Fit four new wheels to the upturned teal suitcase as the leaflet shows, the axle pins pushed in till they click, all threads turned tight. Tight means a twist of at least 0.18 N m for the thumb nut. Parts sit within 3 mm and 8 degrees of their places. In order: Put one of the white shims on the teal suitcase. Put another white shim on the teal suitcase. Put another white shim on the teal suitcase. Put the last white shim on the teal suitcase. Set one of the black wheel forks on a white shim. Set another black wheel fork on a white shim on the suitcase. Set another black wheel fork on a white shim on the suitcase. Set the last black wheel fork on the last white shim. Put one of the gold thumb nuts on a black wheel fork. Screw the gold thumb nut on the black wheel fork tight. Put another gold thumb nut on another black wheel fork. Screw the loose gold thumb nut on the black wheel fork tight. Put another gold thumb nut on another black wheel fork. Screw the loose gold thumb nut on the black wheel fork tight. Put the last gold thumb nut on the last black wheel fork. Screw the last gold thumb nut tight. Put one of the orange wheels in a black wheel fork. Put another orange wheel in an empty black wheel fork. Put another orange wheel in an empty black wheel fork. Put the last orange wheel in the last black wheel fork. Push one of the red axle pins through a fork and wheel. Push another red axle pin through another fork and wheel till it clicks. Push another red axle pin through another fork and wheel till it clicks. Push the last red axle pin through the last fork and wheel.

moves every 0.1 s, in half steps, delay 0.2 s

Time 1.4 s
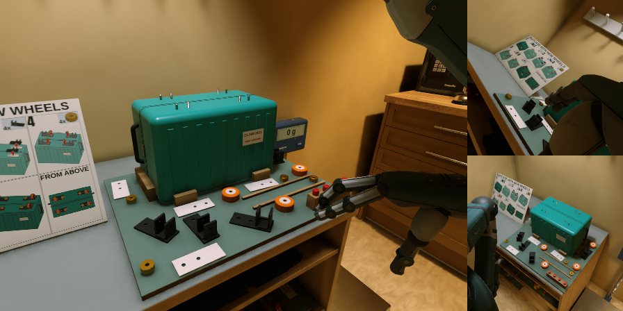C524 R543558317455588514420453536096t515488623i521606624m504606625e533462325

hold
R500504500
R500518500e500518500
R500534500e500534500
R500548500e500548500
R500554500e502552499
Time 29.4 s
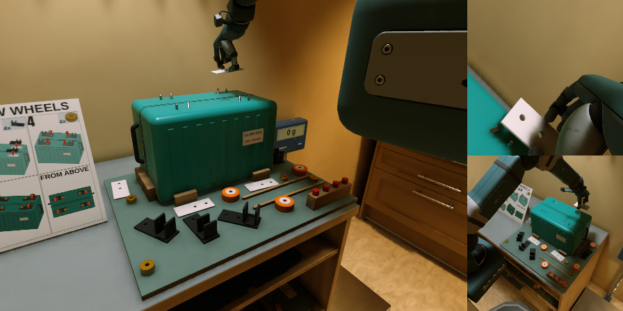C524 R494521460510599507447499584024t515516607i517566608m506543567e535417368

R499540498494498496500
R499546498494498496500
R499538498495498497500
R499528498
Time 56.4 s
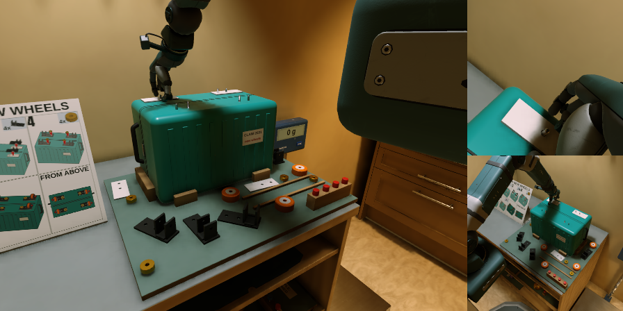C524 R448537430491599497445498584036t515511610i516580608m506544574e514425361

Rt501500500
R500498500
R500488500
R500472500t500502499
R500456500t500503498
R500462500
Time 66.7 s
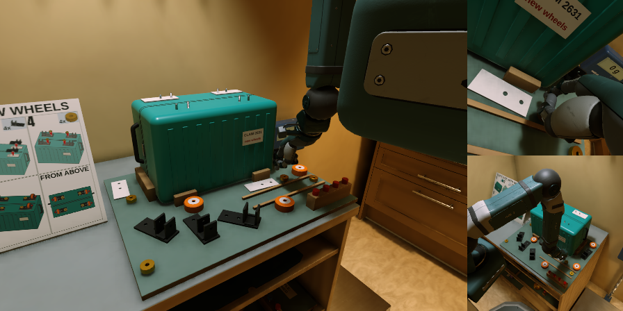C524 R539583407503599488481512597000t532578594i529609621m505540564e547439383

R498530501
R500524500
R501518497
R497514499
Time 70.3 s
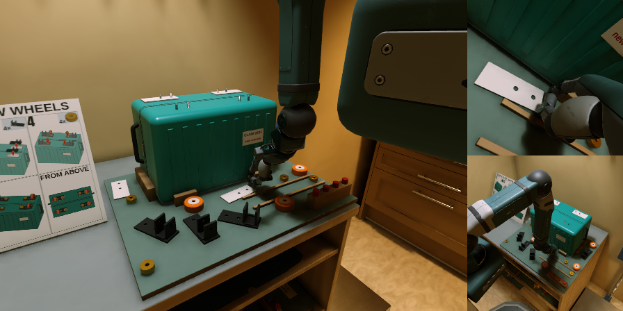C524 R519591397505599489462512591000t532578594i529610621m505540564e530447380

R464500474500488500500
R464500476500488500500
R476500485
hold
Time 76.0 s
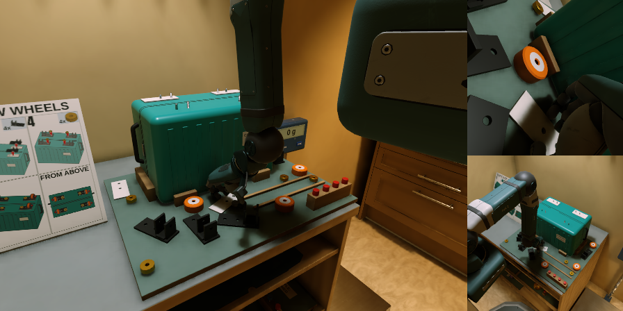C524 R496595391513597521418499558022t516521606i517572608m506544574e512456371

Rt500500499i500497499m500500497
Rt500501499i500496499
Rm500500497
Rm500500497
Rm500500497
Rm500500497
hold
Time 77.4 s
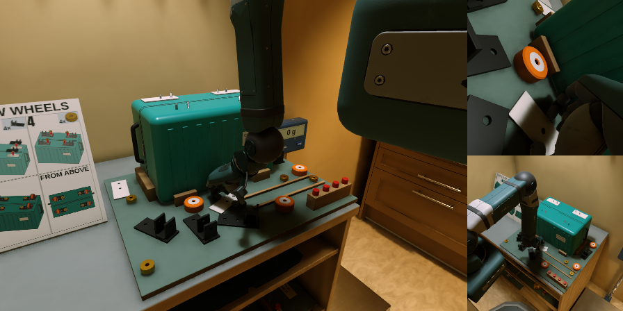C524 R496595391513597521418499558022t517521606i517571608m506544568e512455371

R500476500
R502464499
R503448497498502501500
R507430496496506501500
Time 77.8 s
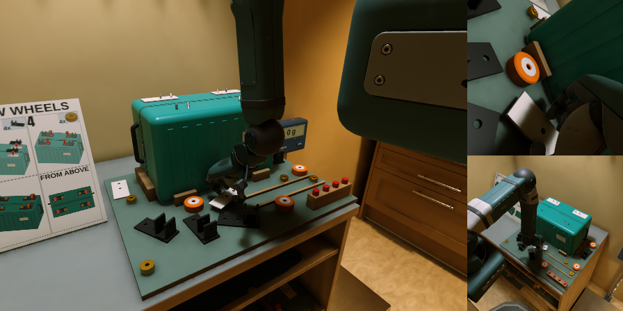C524 R496589391513597521418499558022t517521606i517571608m506544568e512450370

R509414495493512504500
R513402494487520506500
R519394494482528508500
R523392499475538513500
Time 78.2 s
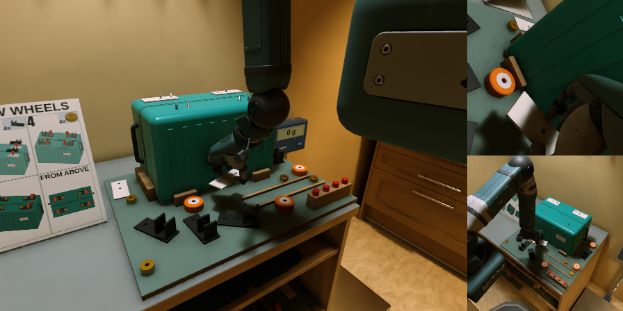C524 R498572389511598514424499565022t517521606i517571608m506544568e516432366

R524394502471546514500
R523406507468552513500
R521422512468554513500
R518434515468556513500
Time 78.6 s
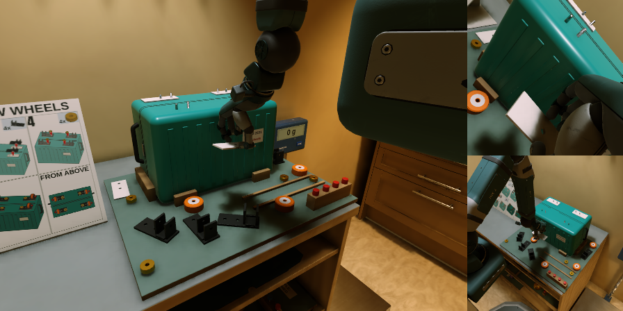C524 R502550388503600492447508585022t517521606i517571608m506544568e527409357

R517444518470556510500
R516452522471556508500
R517458524471556508500
R515466525473556507500
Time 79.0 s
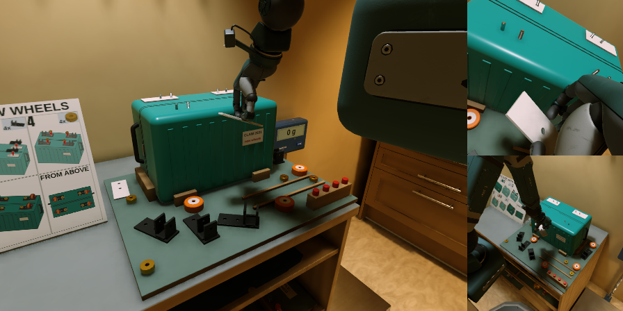C524 R505538391487595472483526595022t517521606i517571608m506544568e536399351

R513470525474556505500
R512474528473556503500
R512478528473558503500
R512482528475558500500
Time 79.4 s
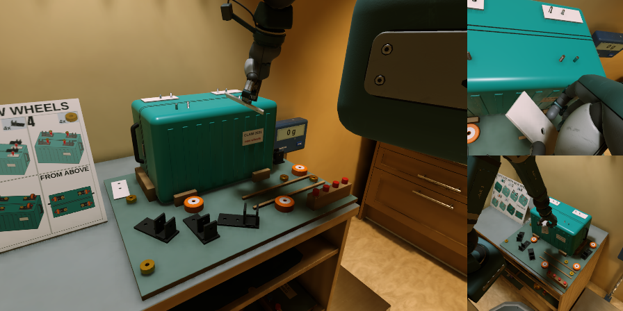C524 R507531395470588463520544587022t517521606i517571608m506544568e540396349

R510484528476558498500
R508484529476558498500
R508486529477560495500
R506486530478560493500
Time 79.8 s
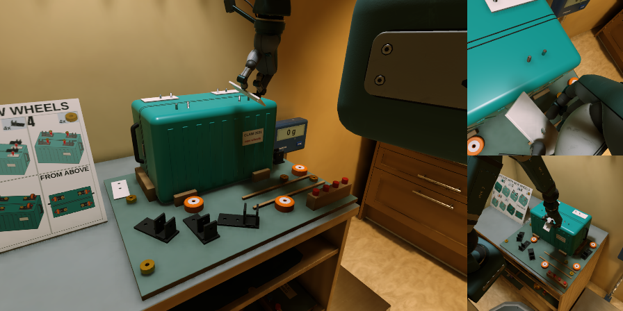C524 R508527401455581464554557562022t517521606i517571608m506544568e541398351

R504488530478558491500
R504488530479558488500
R504490530480558486500
R503490533480558484500
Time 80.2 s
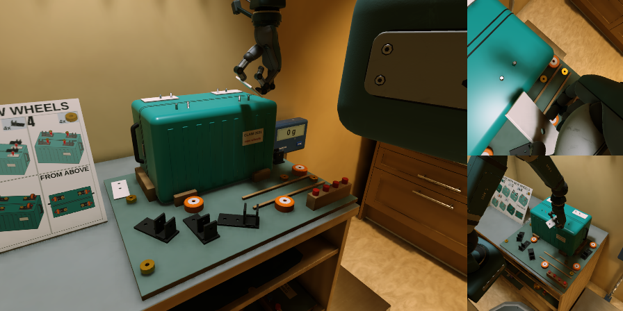C524 R509524408446580473577560523022t517521606i517571608m506544568e540401356

R501490534481558481500
R500490532482556479500
R500490532483556476500
R498490532485556474500
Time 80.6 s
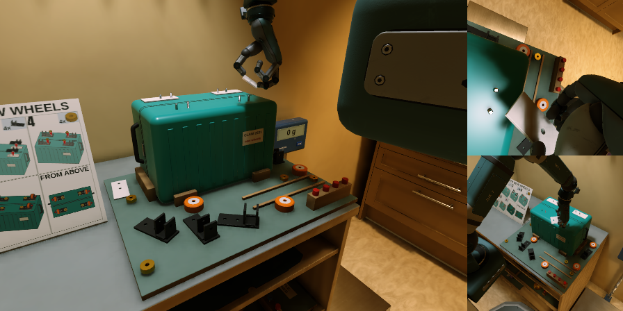C524 R509522415448584484585549481022t517521606i517571608m506544568e538408362

R497490535484554472500
R497490535485552469500
R499490534487552467500
R499490534488550466500
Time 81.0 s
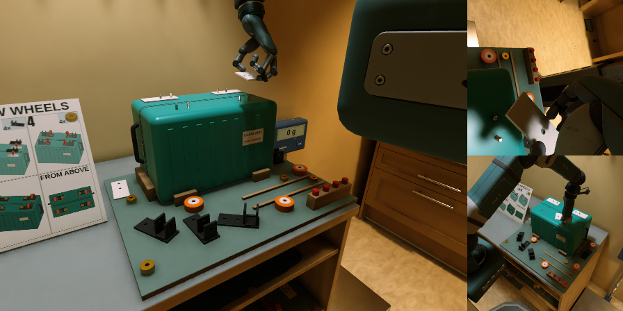C524 R509520423463592492578527444022t517521606i517571608m506544568e535418369

R496492533490544465500
R497490528492538469500
R498490524493530473500
R501492515497518484500
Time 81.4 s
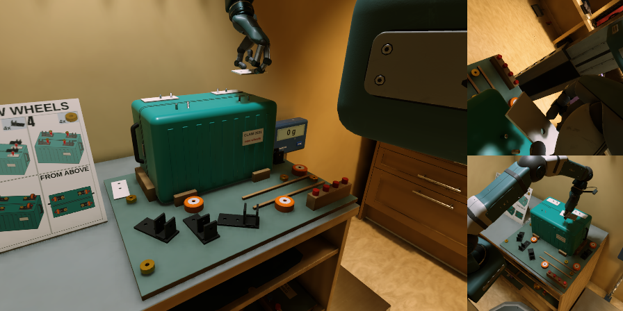C524 R509518429484599494559505420022t517521606i517571608m506544568e531434376

hold
hold
R499500498500500500500
R500500500
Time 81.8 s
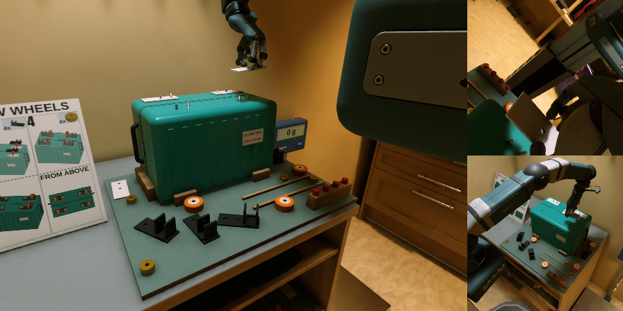C524 R510517431491599494553499415022t517521606i517571608m506544568e530440378

R500504500
R499520498497500499500
R499538496497500497500
R499548496497500497500
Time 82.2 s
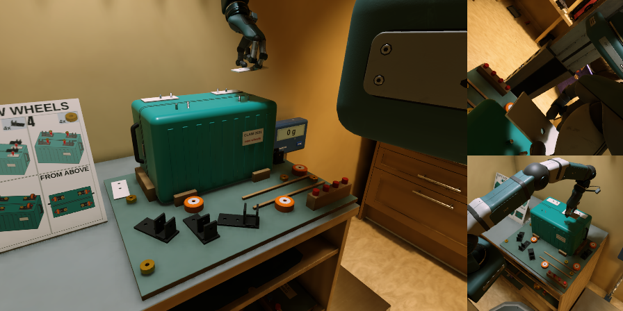C524 R510518431491599493553499415022t517521606i517571608m506544568e530442378

R499548496497500497500
R501542497
R502536499
R500528500500500500500
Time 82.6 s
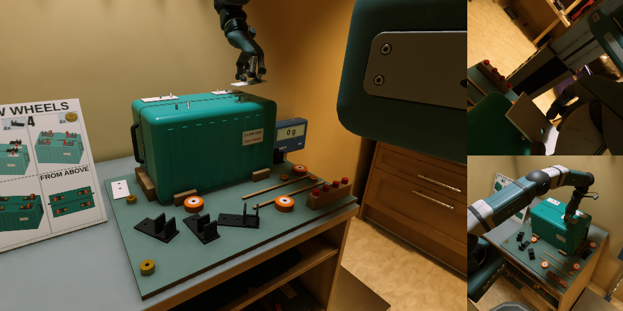C524 R509528430493599491552496415022t517521606i517571608m506544568e529449380

R500522500
R500518500
R500516500
R500514500t500502500i500497500
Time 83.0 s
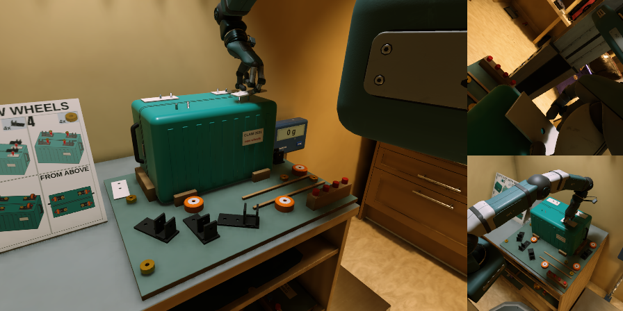C524 R509533430493599491552495415020t517522606i517570607m506544568e529453380

R500516500i500498500
R500516500t500502500i500498500
R501514497t500502500i500498500
R500508500
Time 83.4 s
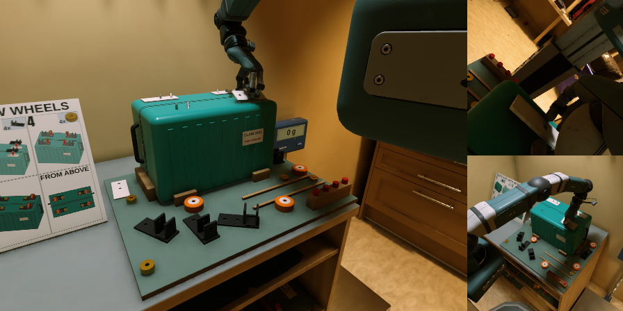C524 R509537430493599490552495415017t516523606i517567607m506544568e529456381

Rt500501500
R501506502
hold
hold
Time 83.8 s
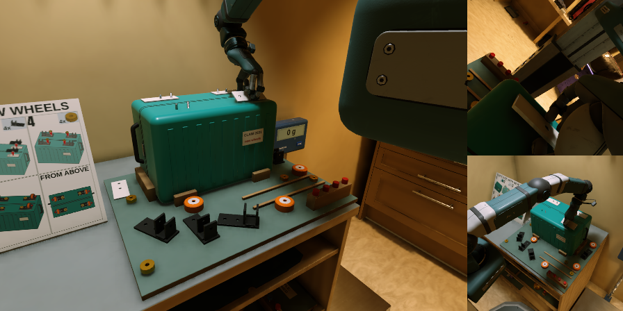C524 R510537430493599491552495415015t516525606i518566606m506544568e529456381

R501500502
hold
hold
R500502500t501502500i500498500
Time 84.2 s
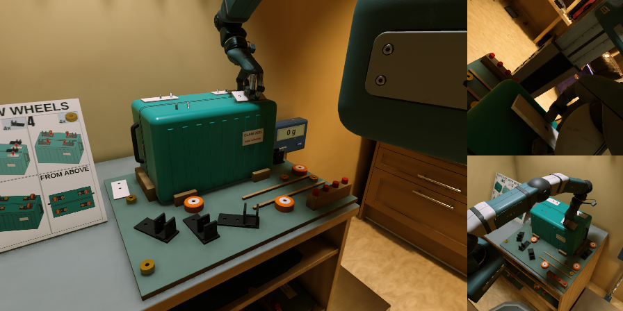C524 R510537430493599490552495415015t516525606i518566607m506544568e529456381

hold
hold
R499496503
R499490503
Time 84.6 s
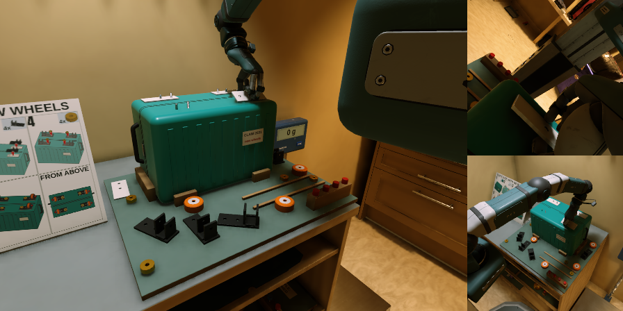C524 R510537430493599490552495415013t517527606i518565606m506544568e529455381

R501484502t500501500i500498500
R502480499i500498500
R500476500498498501500t500504500i500497501m500500507
R500470500499496503500t500505500i500497501
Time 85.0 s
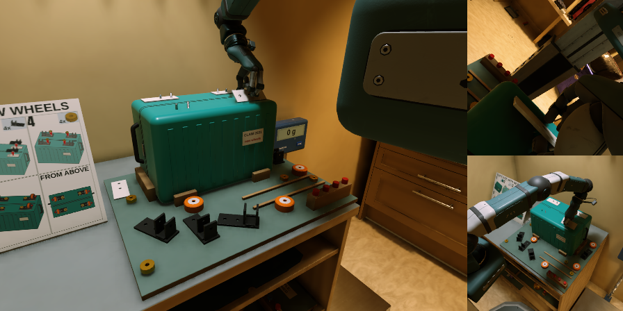C524 R510534430493599491552496415011t517527606i518563607m506544568e529453380

R501458502497494505500i500496501
R503446501498492507500i500495500
R501452502499498503500t500497500i500495500
R501474502i501495500
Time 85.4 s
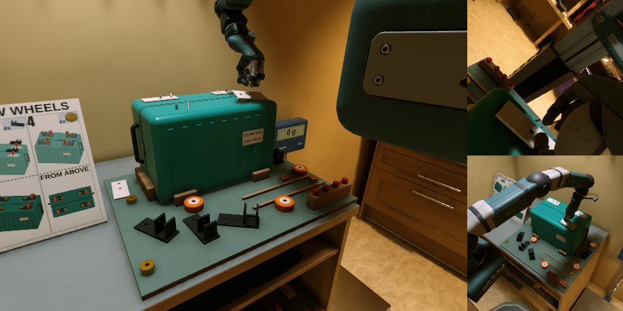C524 R510526430490599489556496417004t517532606i518559608m506544574e530448380

Ri500495500
R500502500i500495500
Rt500502500i500499499m500500499
Ri500498499m499500500
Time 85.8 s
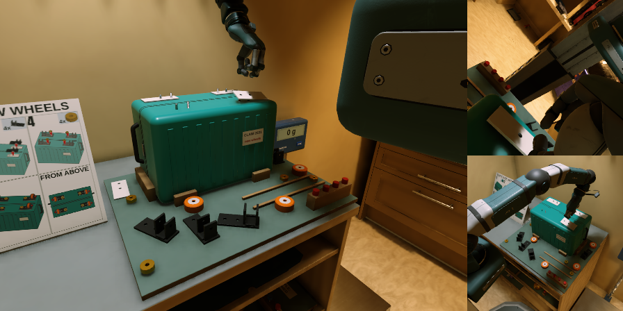C524 R510522431491599489555496417005t517529606i519553608m506544574e530446380

Rt500504501i500498500m500500501
Rt500505500m500500501
Rt500505500
R500498500501498502500t500497500i498512500
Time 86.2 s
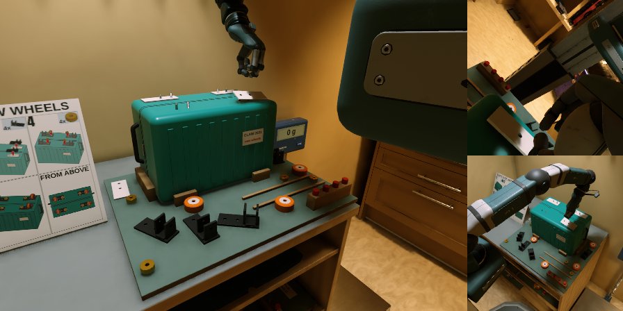C524 R510522430491599489555496417000t517533607i519551608m506543575e530446379

R499492504503492509500t499485501i497524500
R498486507504482518500t497481502i497523501
R497490510507472527500t498485502i498517501
R494500513509464533500
